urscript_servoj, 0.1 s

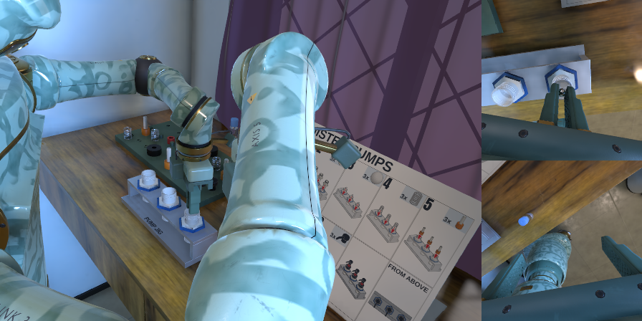R joints 126 53 -82 116 -117 134 -163, 441 -233 283, 0 0 -100, 0 -100 0, 110. L joints 98 30 -83 117 125 -117 126, 442 88 111, 0 0 -100, 1 -100 0, 10. Torso joints 199. Base. Camera 275 -570 614, 32 81 -50, 94 -33 8
servoj([2.1911, 0.9303, -1.4378, 2.0243, -2.0478, 2.3388, -2.8453]) # right
rq_move(0) # right
servoj([1.7035, 0.5273, -1.4512, 2.0474, 2.1836, -2.0498, 2.2074]) # left
rq_move(232) # left
set_torso([0.199])
set_base([0.000, 0.000, 0.0000])

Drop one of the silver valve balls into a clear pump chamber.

servoj([1.7033, 0.5263, -1.4517, 2.0471, 2.1833, -2.0489, 2.2081]) # left
rq_move(197) # left
set_base([0.000, 0.000, -0.0002])
